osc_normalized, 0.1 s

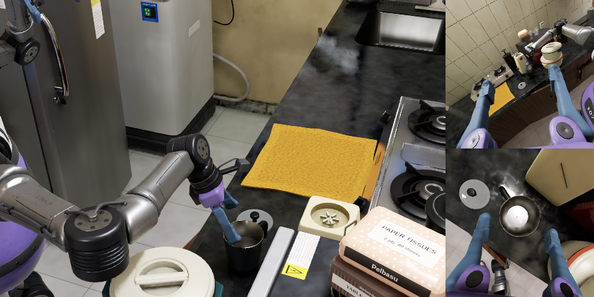R 481 -452 911, 36 -22 -91, -53 -85 0, 100. L 342 79 1276, 23 -96 -18, -97 -20 -17, 100. Camera -61 -1250 1774, 45 69 -57, 83 -56 -2

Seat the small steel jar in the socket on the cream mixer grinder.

[0.025, -0.019, -0.050, 0.000, 0.000, 0.000, -1.00, 0.000, 0.000, 0.000, 0.000, 0.000, 0.000, -1.00]
